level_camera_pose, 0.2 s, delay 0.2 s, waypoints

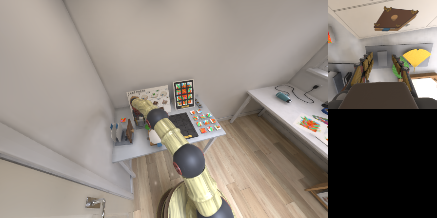R -228 891 645, 0 100 1, 98 0 19, 63. Base. Camera 928, 0 73 68, 100 0 0
R443723411500600501598500519063 B500500500

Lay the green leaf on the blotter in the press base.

R445720410500600501598500519067 B500499500
